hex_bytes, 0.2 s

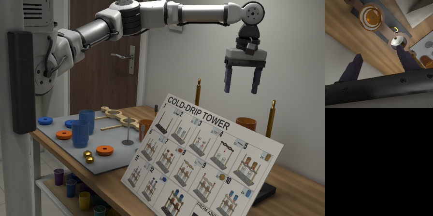R 259 254 1057, 1 100 0, -99 1 -12, 75. Base. Camera 548, 2 30 95, 100 -8 0

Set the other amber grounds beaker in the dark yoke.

5D28778B58018048A8527800800800
